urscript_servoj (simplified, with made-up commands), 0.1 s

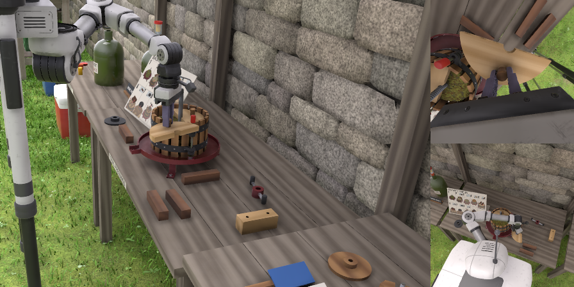R joints -61 108 92 136 79 76 -30, 576 -41 235, 1 0 -100, -68 -74 0, 21. Torso joints 669. Base. Camera 61 -1405 794, 42 82 -40, 90 -42 7
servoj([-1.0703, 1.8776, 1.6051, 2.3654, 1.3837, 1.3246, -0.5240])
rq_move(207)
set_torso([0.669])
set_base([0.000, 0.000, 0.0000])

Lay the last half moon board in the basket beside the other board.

servoj([-1.1970, 1.8958, 1.5751, 2.3853, 1.3514, 1.3332, -0.7435])
rq_move(255)
